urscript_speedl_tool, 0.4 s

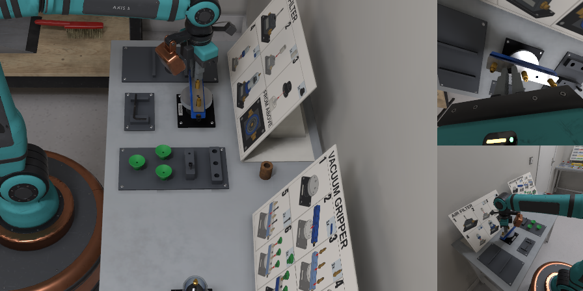R 29 1262 1394, 0 100 0, 57 0 -82, 8. Camera 1370, 5 74 67, 100 -7 0

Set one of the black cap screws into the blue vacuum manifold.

speedl(in_tool([0.000, 0.000, 0.000, 0.00, 0.00, 0.00]), a=5)
rq_move(201)
